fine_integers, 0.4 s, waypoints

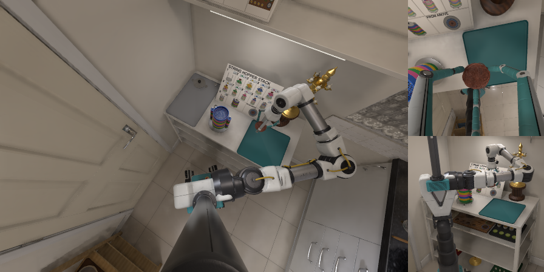R 329 -430 221, 0 0 -100, -98 -18 0, 69, tips 0 -39 199, 36 20 199, -36 21 199. Base. Camera 47 -21 1015, 33 -5 -94, -17 -99 -1
32903,-42981,22113,24150,-20053,51,6879,0,-3936,19897,3594,2037,19933,-3632,2052,19911,0,0,0

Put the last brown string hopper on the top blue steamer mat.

42370,-29156,23720,25142,-18842,1,5416,0,-3357,19818,2714,1555,19796,-2723,1534,19794,9,-16,0
